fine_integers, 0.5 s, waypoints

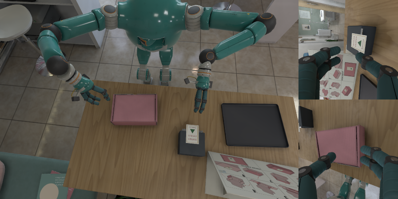R 588 -192 191, 20 47 -86, 6 -88 -47, 48, tips 0 -33 146, 12 32 147, -12 31 147. L 594 250 163, 89 -11 -43, -43 1 -90, 29, tips 0 23 146, 12 -23 146, -12 -23 147. Base. Camera 846 89 891, -36 -8 -93, -8 100 -5
58849,-19214,19117,-26363,-133,-2931,4755,0,-3318,14579,1151,3166,14701,-1152,3129,14654,59449,24984,16299,-14905,16155,-10567,2884,0,2313,14590,1151,-2282,14647,-1152,-2280,14673,0,0,0

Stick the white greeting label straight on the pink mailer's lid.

58853,-19198,19130,-26360,-141,-2935,4756,0,-3315,14584,1151,3202,14707,-1152,3155,14655,61174,24801,10285,-14961,16076,-10519,2881,0,2318,14585,1151,-2292,14642,-1152,-2268,14667,0,-3,1
